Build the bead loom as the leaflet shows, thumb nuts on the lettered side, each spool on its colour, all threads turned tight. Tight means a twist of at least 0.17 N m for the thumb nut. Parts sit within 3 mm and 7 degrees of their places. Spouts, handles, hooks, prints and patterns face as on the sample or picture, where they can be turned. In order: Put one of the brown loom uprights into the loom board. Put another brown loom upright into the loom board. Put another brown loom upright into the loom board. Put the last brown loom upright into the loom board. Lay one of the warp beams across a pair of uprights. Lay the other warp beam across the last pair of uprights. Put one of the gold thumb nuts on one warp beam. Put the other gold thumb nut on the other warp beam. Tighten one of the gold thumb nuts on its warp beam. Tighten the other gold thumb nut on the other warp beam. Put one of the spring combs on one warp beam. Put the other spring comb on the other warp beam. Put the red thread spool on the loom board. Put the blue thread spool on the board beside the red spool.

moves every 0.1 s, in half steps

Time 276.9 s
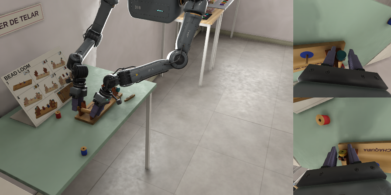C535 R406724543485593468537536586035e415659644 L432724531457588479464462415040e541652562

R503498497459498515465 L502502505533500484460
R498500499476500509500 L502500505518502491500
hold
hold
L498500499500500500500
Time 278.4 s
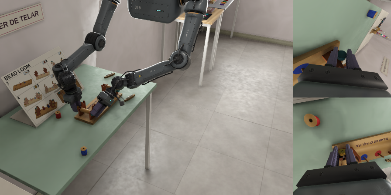C535 R406724544509598520539478590024e426650609 L431723531441558444477421443029e545653561

R506500502540500482512e468424421 L503500499466502512512
R503498503525500490500 L502500501477502507500
R504500501510500495500
R502500501 L502502501
R501500498497500501500
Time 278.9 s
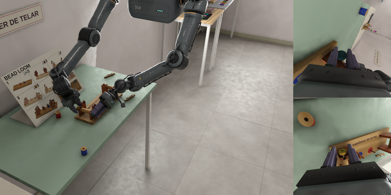C535 R407724544515592536536461585036e421639598 L431723531438547437481413454028e541653563

R501502498485500507500 L502504501511500491500
R499502497470500513500 L502504501526500486500
R496502501457502519500 L500502500538500483500
R494502500450502523500 L501502503543500481500e516494484
R496502501448500522500 L501502504545500480500
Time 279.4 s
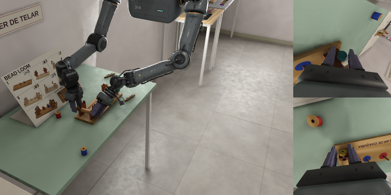C535 R406724544499600501541500591036e427655617 L432724531447571455470434431041e545652560

R498500495445498523500 L499502502548502478500
R500498494445498525500 L501502504550502479500
R503500497448498522500 L504502506545500480500
R503500497456498517464 L504502508538500483460
R498500499471500511500 L501502504525502490500
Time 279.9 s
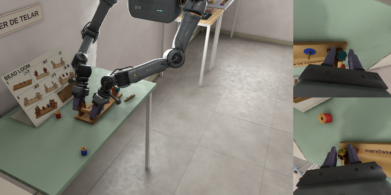C535 R406723543481589457535546581036e410656651 L432724532460591487462471412041e536651562

R498498499485500506500
R498500499
hold
hold
hold
R497502501512500496500 L499498497490500503500
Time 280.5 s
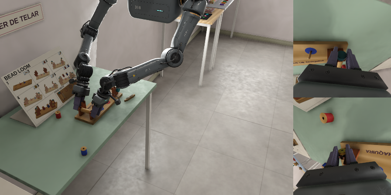C535 R406723543481587455535549580024e407655655 L432724532461591489462473412028e534650562

R497502501529500489500 L499498497475500510500
R497504501544502483500 L499500496463500515500
R497504503552502478500 L501500496457502519500
R497502503555502477500e570490347 L501500496453502520500
R499502504554502479500e557468353 L503500497454502518500
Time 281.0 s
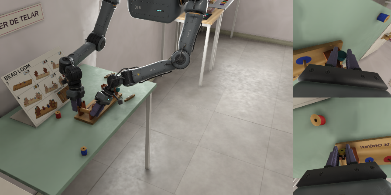C535 R406724543499600497540503592024e423658626 L431723531447573456471436429029e545652560

R502502505552500478500 L503500497455502518500
R505500504550500479500e487428390 L503500497458502517500
R506498502545500480500 L503500497461502514500
R505498504532500486512 L503500499471502509512
R501498503515500494500 L502500501487502502500
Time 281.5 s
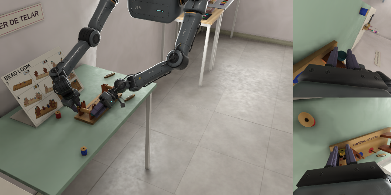C535 R406724544514593534537463585023e421639598 L431723531439548437481414453028e541653563

hold
hold
hold
hold
hold
hold
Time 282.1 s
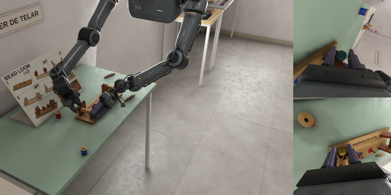C535 R406724544515592535537462585035e421638598 L432723531439548437480413454041e541653563

R501502498483500507500 L500502500515500494500
R499502497466500513500 L499504502530500487500
R497504501457500519500 L504504501538500483500
R494502498452500522500 L501502503540500482500
R495500496450500523500 L501502503543500481500
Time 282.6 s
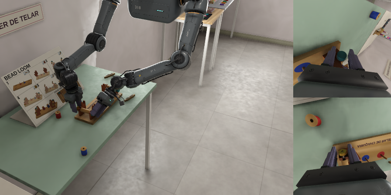C535 R406724544502600506540494591035e426654616 L432723531445569452471431434041e545652559

R497498497447500524500 L498502506547500480500
R499498496443500523500 L499502504548500478500
R501498496446498521500 L502504505543502479500
R503498497454498518465 L502502507538502483460
R501500498471500511500 L502500505525502488500
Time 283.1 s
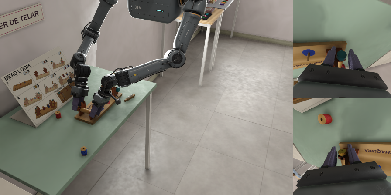C535 R406724543482590459535544582035e409656652 L432724532459590485462469413041e536651562

R496500499487500506500
L501500498503500499500
hold
hold
hold
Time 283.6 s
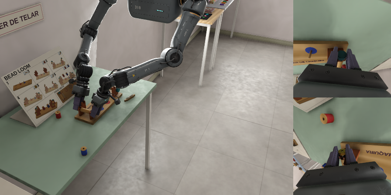C535 R406723543480587454534550580024e407655654 L432724532462592490461474412028e533649562

R499500502513500494500 L499500497490500505500
R499502502528500486500 L499500496475500510500
R499502502540502482500 L500500494463498515500
R497502503550502479500e574514373 L499500496458500517500
R497500503554502479500e577496351 L501498496455502518500
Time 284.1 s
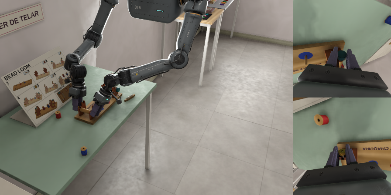C535 R405724543492598481539521590023e419659636 L431723531452582467467449421029e542652561

R499500504554502479500e561472354 L503500497455504518500
R501502504552500478500 L503500497455504518500
R503500503550500479500 L503500497456502517500
R503500503545500482500 L503500499461502514500
R503498503532500486512 L503500499471502511512
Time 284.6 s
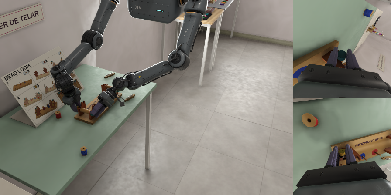C535 R406724544512595528538469587023e422643602 L431723531440553440479417448029e542652561

R501498503515500493500 L502500501483502505500
R502500501505500498500
R500500500
R501500498492500504500 L500502500506500496500
R499500497475500510500 L499504502520500490500e514492477
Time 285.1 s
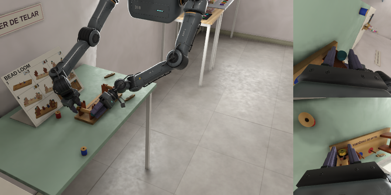C535 R406723544514593533537464586035e421639599 L431723531439549437480414453041e541653563

R498502499462500517500 L501504503533500484500
R496504499455502520500 L502502501540500482500
R494502498450500523500 L501502504545502482500
R494500498447500524500 L501502504545502480500
R499498496445500523500 L501502504548500478500
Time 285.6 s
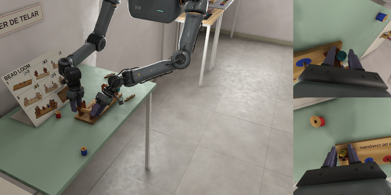C535 R405724544494599491540511591035e423658628 L432724531449577461468441426041e545652559

R504498495446498521500 L501502504548500478500
R503500497451498519500 L503502503543502481500
R501500498461498516465 L502502505532502486460
R498498499478498509500 L501500504518500491500
hold
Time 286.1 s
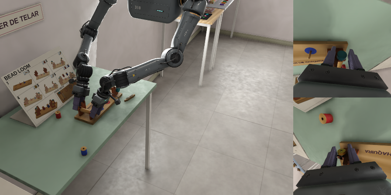C535 R406724543480587455534549580035e407655654 L432724532461592490462474411041e533649562

hold
hold
hold
R498502499505502498500 L500500500495502502500
R498502499520502492500 L499500497483502507500
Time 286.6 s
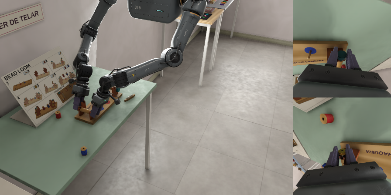C535 R406723543481588456535548580024e407655654 L432724532461591488462472412028e534649562

R497502501534500487500 L499500496470500513500
R497504501545502480500e570522391 L499500496460500518500
R497504503552502478500 L501500496455502518500
R499502504554502479500e571482351 L503500497455504518500
R501502504554502479500e548460362 L501500496455504518500
